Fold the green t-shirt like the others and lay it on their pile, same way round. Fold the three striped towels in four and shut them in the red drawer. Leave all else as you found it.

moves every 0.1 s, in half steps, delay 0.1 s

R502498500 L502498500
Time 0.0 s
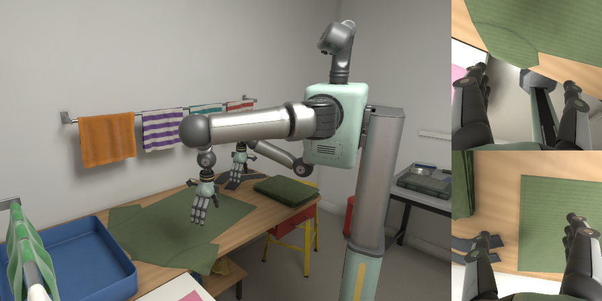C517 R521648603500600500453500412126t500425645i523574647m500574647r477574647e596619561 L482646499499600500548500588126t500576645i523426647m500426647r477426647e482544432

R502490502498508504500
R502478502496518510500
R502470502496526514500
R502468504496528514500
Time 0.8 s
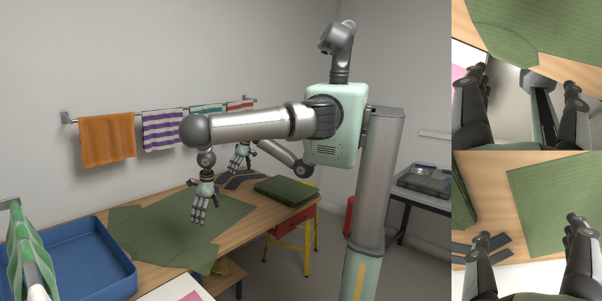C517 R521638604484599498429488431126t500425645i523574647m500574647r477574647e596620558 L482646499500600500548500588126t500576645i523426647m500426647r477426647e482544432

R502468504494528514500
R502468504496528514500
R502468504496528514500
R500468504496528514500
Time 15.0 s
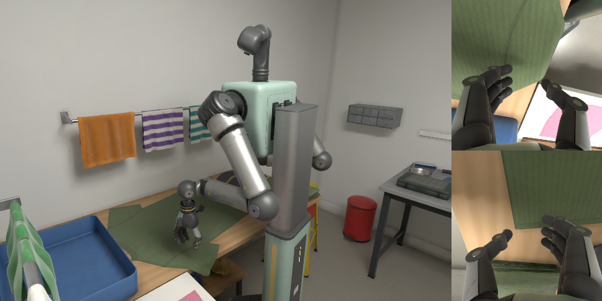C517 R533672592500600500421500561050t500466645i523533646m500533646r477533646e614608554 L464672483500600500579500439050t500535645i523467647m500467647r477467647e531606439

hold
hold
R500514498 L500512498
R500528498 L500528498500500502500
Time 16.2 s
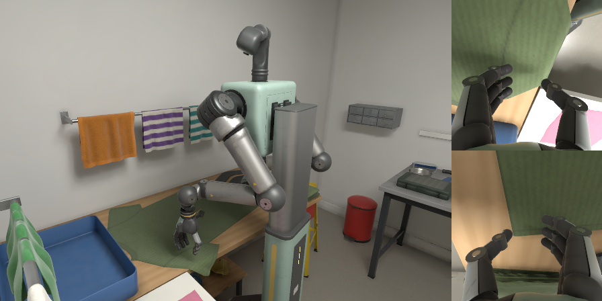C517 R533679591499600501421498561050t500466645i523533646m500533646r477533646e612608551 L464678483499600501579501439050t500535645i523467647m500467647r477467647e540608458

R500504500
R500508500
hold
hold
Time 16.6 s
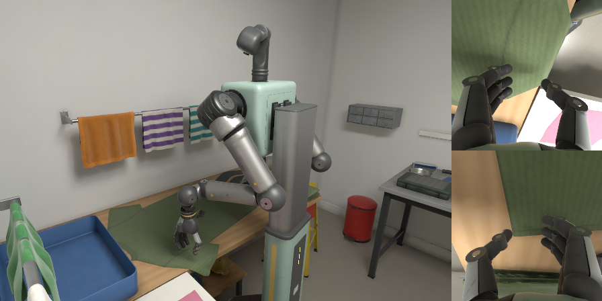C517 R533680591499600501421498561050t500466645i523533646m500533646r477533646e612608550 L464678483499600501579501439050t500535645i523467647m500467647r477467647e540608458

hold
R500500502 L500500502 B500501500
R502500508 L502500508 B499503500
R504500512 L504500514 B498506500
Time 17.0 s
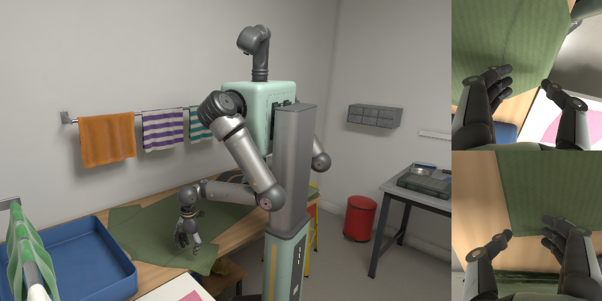C517 R533680592499600501421498561050t500466645i523533646m500533646r477533646e611608550 L464678483499600500579501439050t500535645i523467647m500467647r477467647e540608458

R506498516 L506500516 B497510500
R508498518 L508500518 B497512500
R508498520 L508500520 B497513500
R508500520 L508500522 B497512500
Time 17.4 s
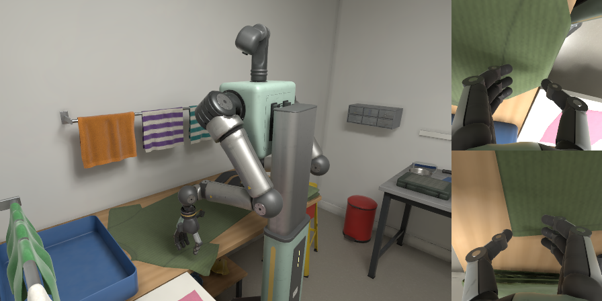C517 R533680592499600501421498562050t500466645i523533646m500533646r477533646e606609541 L464678483499600500579501439050t500535645i523467647m500467647r477467647e536608448

R508500522 L508498522 B497511500
R506500518 L506498518 B497508500
R504500512 L504498512 B498505500
hold
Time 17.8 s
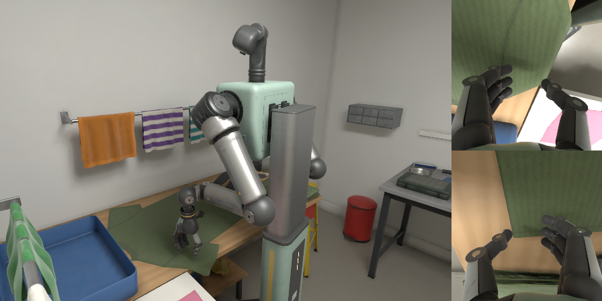C517 R533680591499600501421498562050t500466645i523533646m500533646r477533646e600610532 L464678482499600500579501439050t500535645i523467647m500467647r477467647e528608436

hold
hold
L500500502
hold
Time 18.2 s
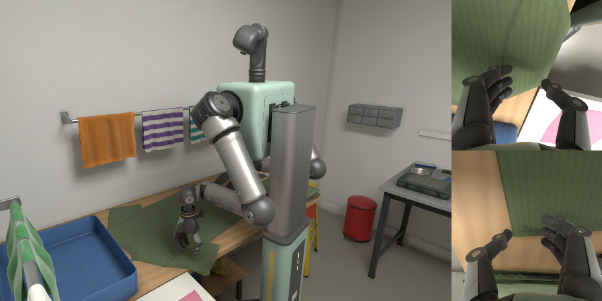C517 R533680592499600501421498561050t500466645i523533646m500533646r477533646e600610532 L464678483499600500579501439050t500535645i523467647m500467647r477467647e528608435

hold
hold
hold
hold
Le516492504
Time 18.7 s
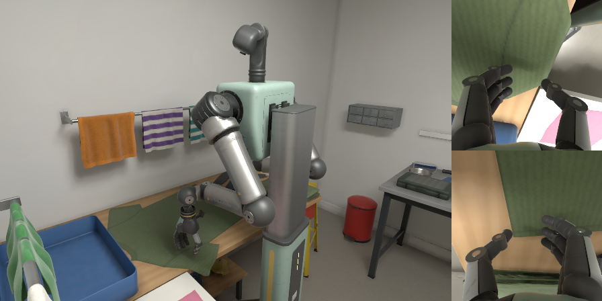C517 R533680591499600501421498561050t500466645i523533646m500533646r477533646e600610532 L464678483499600500579501439050t500535645i523467647m500467647r477467647e528608435

Le532486508
Le536484512
Le532484512
Le530486514
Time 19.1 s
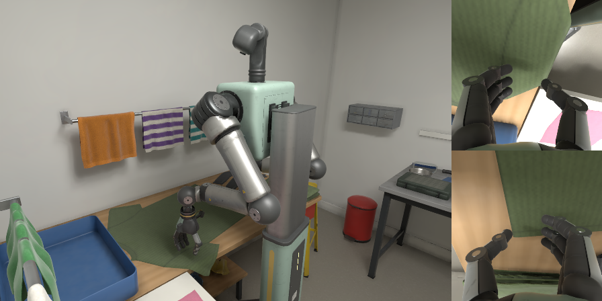C517 R533680591499600501421498561050t500466645i523533646m500533646r477533646e600610532 L464678483499600500579501439050t500535645i523467647m500467647r477467647e532606436

Le530486514
L498498502e528488514
Le526488516
hold
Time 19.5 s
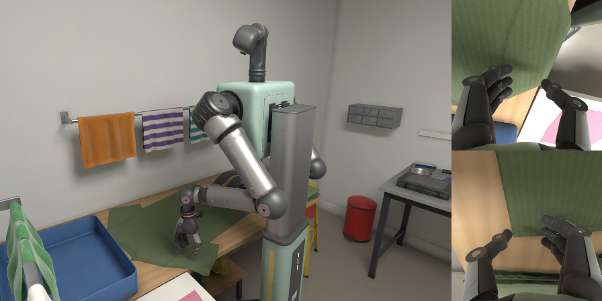C517 R533680591499600501421498562050t500466645i523533646m500533646r477533646e600610532 L464678483499600500579501439050t500535645i523467647m500467647r477467647e538603438

Le520492520
L500500502
Le518496522
hold
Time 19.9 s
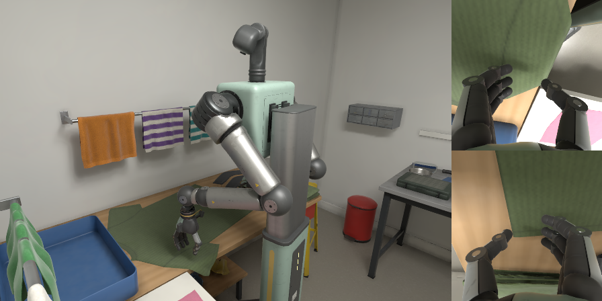C517 R533680591499600501421498561050t500466645i523533646m500533646r477533646e600610532 L464678483499600500579501439050t500535645i523467647m500467647r477467647e541601440

hold
R500508500 L502510502502500500500e510500526
R500516498 L502522500
R500518498 L502526498502500502500
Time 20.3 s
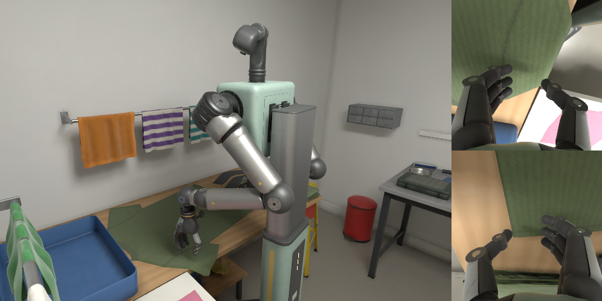C517 R533681591499600501421498561050t500466645i523533646m500533646r477533646e599610532 L464679483499600500579501439050t500535645i523467647m500467647r477467647e544601444

R500518498500500502500 L498524498502502502500
R498518498 L500524498
R500516498 L500524500502500502500e492504488
R500510500502498500500 L500514500
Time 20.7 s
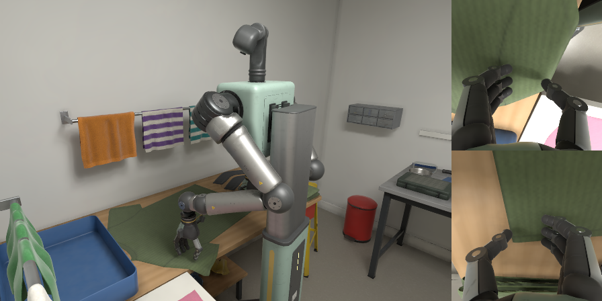C517 R533685591498600501421498562050t500466645i523533646m500533646r477533646e596610528 L464684482498600501579502439050t500535645i523467647m500467647r477467647e543601444

L502504498500500500500
hold
hold
R500502502 L498502502
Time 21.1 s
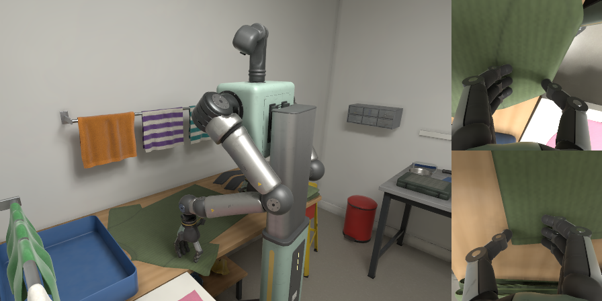C517 R533686591498600502421497561050t500466645i523533646m500533646r477533646e597610529 L464686482498600502579503439050t500535645i523467647m500467647r477467647e542601442

R498506500 L498506502
R498510500 L498508500
R500508500 L500508500
R500504500
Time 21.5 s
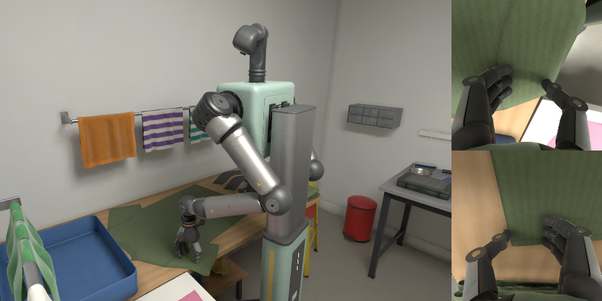C517 R533688591498600502421497561050t500466645i523533646m500533646r477533646e596610528 L464687482498600502579503439050t500535645i523467647m500467647r477467647e542602442

L500502500
hold
hold
hold
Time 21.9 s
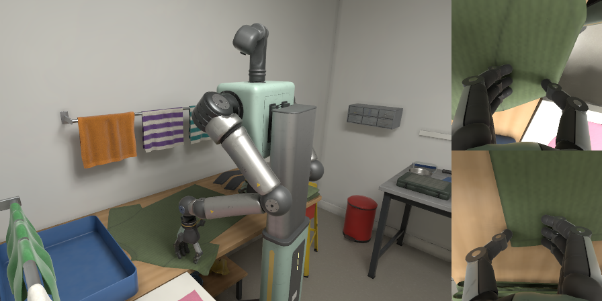C517 R533688591498600502421497561050t500465645i523533646m500533646r477533646e596610528 L464688482498600502579503439049t500535645i523467647m500467647r477467647e541602442

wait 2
Rr500501501
Rm500501501
Rt500502500i500498500m500498500r500498500 Lt500498500i500502500m500502500r500503500
Rt500506499 Lt500495500i500503500m500503500
Rt500512498i500494499m500494499r500494499 Lt500488498i500506499m500506499r500506499
Rt500517496i500491499m500491499r500491499 Lt500483496i500509498m500509498r500508498
Rt500519494i500488498m500488498r500488498 Lt500480495i500511498m500511498r500511498
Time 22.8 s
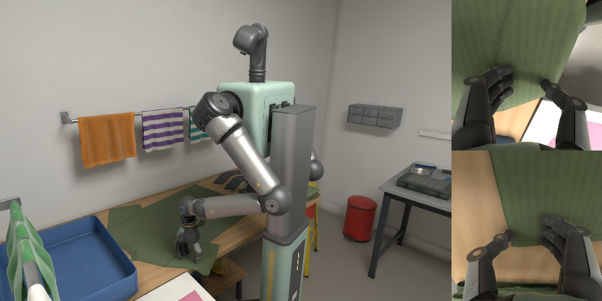C517 R533688591497600502421497561044t500470644i523531646m500531646r477531646e596610528 L464688482498600502579503439044t500531644i523470646m500470646r477470646e541602442

R502502500t500514496r500490498 Lt500486497
Rt500506499r500493499 Lt500494499
Rt500499502i500497500m500497500r500497500 Lt500501502i500503501m500503501r500503501
Rt500496503i500499501m500499501r500499501
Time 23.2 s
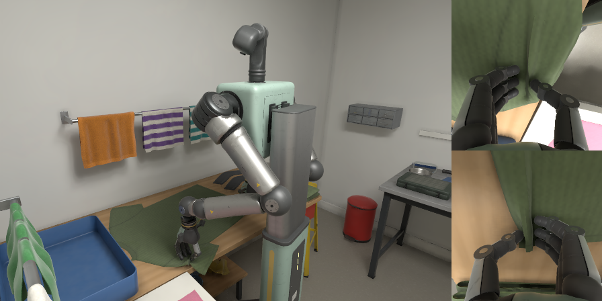C517 R533688591498600502421497561017t500486640i523521645m500521645r477520644e596610528 L464688482498600502579503439017t500514641i523480645m500480645r477479645e541602442

Rt500495503i500500501m500500501r500501501 Lt500504502i500500501m500500501r500500501
Rt500492502i500503501m500503501r500503501 Lt500507502i500497501m500497501r500497501
Rt500490502i500505501m500505501r500505501 Lt500510502i500494501m500494501r500495501
Rt500491502i500505501m500506501r500506501 Lt500510502m500494501r500495501
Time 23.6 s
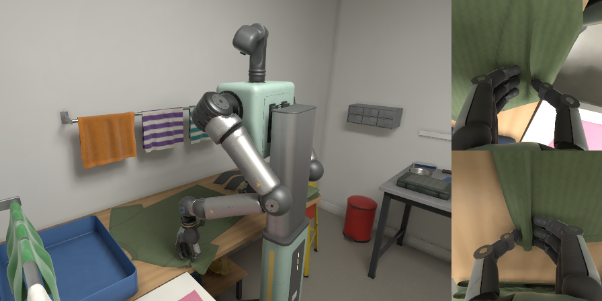C517 R533688591498600502421497561023t500480643i523521645m500521645r477520645e596610528 L464688482498600502579503439022t500519643i523480646m500480646r477479646e541602442

Ri500505501r500506501 Lt500509502r500495501
Ri500504502m500505502r500505502 Lt500507501
Ri500504501 Lt500506501r500498500
Rt500500501i500502501m500502501r500502501 Lt500503501i500501500m500501500r500502500
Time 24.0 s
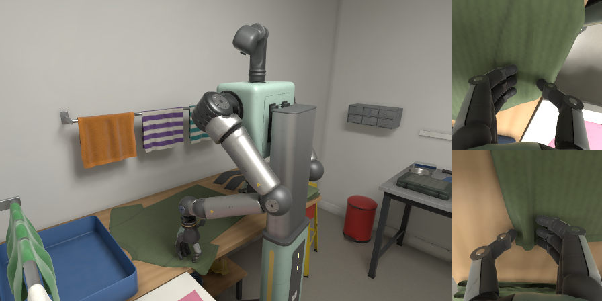C517 R533688591498600502421497561034t500474645i523525646m500525646r477525646e596610528 L464688482498600502579503439034t500527644i523476647m500475647r477475647e541602442

Rt500501500i500499500m500499500r500499500 Lt500499500
Rt500508498i500496499m500496499r500496499 Lt500491498i500504499m500505499r500505499
Rt500514495i500492498m500492498r500493498 Lt500485496i500508498m500508498r500508498
Rt500516495i500491498m500491498r500491498 Lt500481494i500510497m500510497r500510497
Rt500519492i500489497m500489497r500489497 Lt500480493i500511497m500511497r500511497
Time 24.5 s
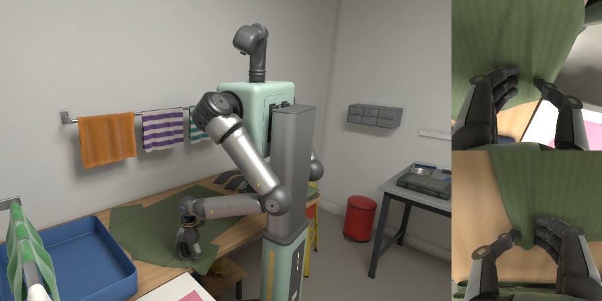C517 R533688591498600502421497561026t500479644i523522646m500523646r477523646e596610528 L464688482498600502579503439025t500522643i523479646m500479646r477479646e541602442

Rt500515494i500490498m500490498r500490498 Li500509498m500509498r500509498
Rt500512496i500491498m500492498r500492498 Lt500492497i500507499m500507499r500507499
Ri500494499m500494499r500494499 Lt500497500i500504500m500504500
Rt500504500i500495500m500494499r500496500 Lt500500502i500502501r500502501
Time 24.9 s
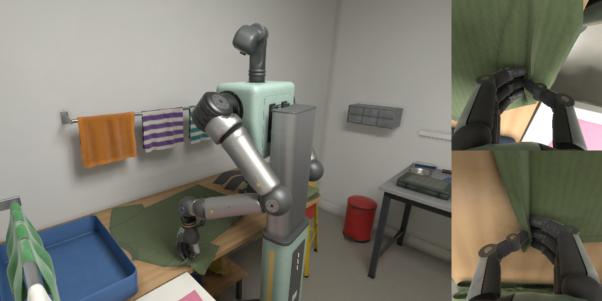C517 R533688591498600502421497561000t500495638i523511643m500513644r477511643e596610528 L464688482498600502579503439000t500505638i523490643m500489644r477490643e541602442

Rt500505499i500496500m500493499r500496500 Lt500499502i500502501m500504500r500501501
Rt500507498i500495499m500491498r500496500 Lt500496500i500503500m500506499r500503500
Rt500509496i500495498m500490497r500495499 Lt500494498i500504499m500507498r500504499
Rt500512494i500493498m500487496r500494498 Lt500491496i500506498m500509497r500506498
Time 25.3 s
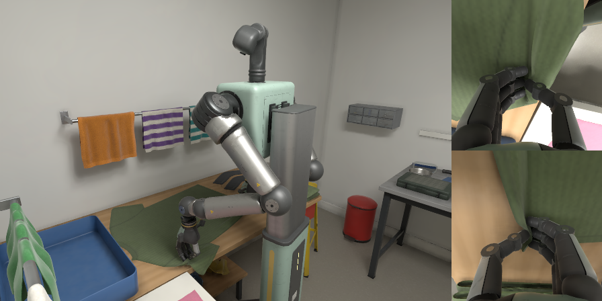C517 R533688591498600502421497561000t500496639i523507644m500513645r477507644e596610528 L464688482498600502579503439000t500504640i523493644m500490645r477493644e541602442

Rt500513493i500493498m500486496r500493498 Lt500491496i500506498m500509497r500506498
Rt500515492i500493498m500485495r500493498 Lt500487492i500508497m500512495r500508497
Ri500494498m500484495r500494498 Lt500486493i500507498m500514495r500507498
Rt500515491i500494498m500483494r500495498 Lt500487492m500515494r500506498
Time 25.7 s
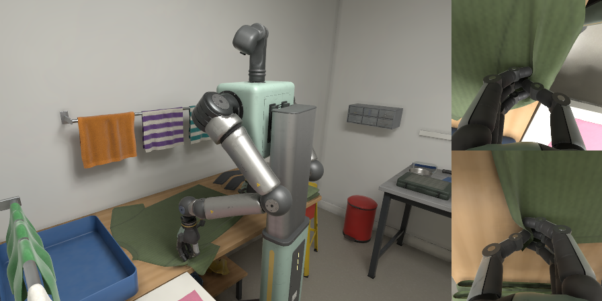C517 R533688591498600502421497561000t500497640i523502642m500514646r477502642e596610528 L464688482498600502579503439000t500500638i523500642m500490646r477500642e541602442

Rt500516491 Lt500487493i500504499m500516494
Li500503499m500517493r500503499
Rm500482494r500497499 Lt500488493m500518493
Rt500516490i500495498r500497499 Lt500488493i500502500r500502500
Rm500481493r500497499 Lt500487492m500519493
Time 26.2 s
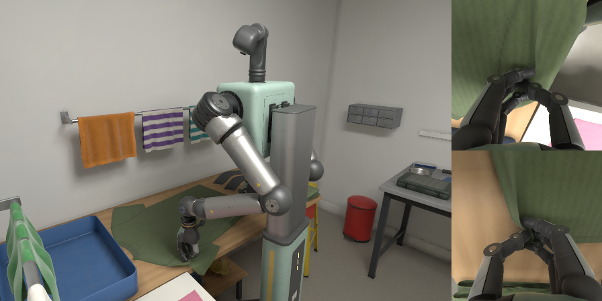C517 R533688591498600502421497561000t500498640i523501642m500514646r477499641e596610528 L464688482498600502579503439000t500498638i523505640m500489647r477505640e541602442

Rt500517490r500497499 Li500502500r500502500
Lm500520492e506498512
Ri500495498 Lt500487492i500502500e510498520
R498496502t500517489m500480493 L496492504m500521492r500501500
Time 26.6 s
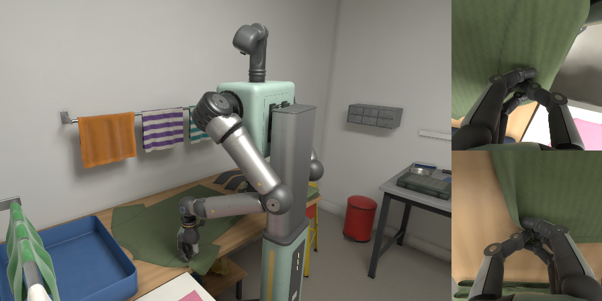C517 R533688591498600502421497561000t500498641i523500642m500514647r477498641e596610528 L464688482498600502579503439000t500497638i523507641m500488647r477507640e542602443

R496486504r500498499 L494478506r500501500
R494486504t500517489r500497499 L492478504t500487491i500501499m500522491
Ri500495498m500479492 Lt500486491i500502499r500502499
Rt500517489
